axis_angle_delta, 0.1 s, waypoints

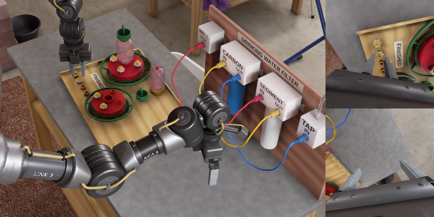R 647 -89 239, 0 0 -100, 0 -100 0, 110. L 325 569 64, 0 0 -100, 99 -13 0, 26. Camera 354 -1004 1388, 13 70 -70, 98 -18 0

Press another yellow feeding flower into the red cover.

right position: 0.0 0.0 0.0
left position: 0.0 0.0 -0.2; rotation: -0.60 -0.48 -0.64 0.2
